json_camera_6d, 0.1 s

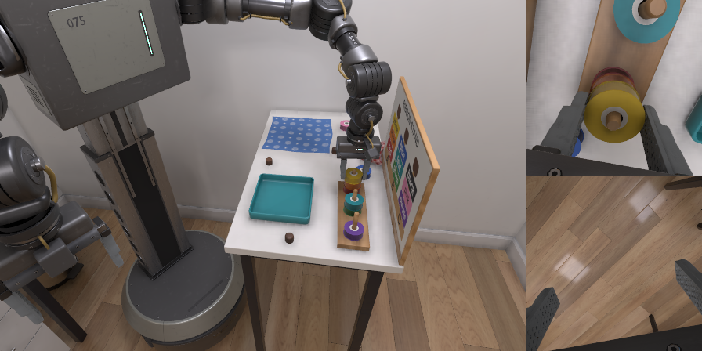R -274 161 465, 6 77 63, 68 -49 54, 110. L 262 -2 913, 6 77 63, -99 -2 12, 49. Base. Camera 1451, -6 -77 -63
{"right": {"position": [-0.274, 0.161, 0.465], "rotation": [-0.731, -0.399, 0.553, 0.680, -0.494, 0.542], "gripper": 0.110}, "left": {"position": [0.262, -0.002, 0.913], "rotation": [-0.107, 0.632, -0.767, -0.992, -0.021, 0.121], "gripper": 0.049}, "base": [0.000, 0.000, 0.000]}

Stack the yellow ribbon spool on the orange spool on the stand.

{"right": {"position": [-0.274, 0.161, 0.465], "rotation": [-0.731, -0.399, 0.554, 0.680, -0.494, 0.542], "gripper": 0.110}, "left": {"position": [0.263, -0.002, 0.914], "rotation": [-0.107, 0.632, -0.767, -0.992, -0.022, 0.121], "gripper": 0.064}, "base": [0.000, 0.000, 0.000]}
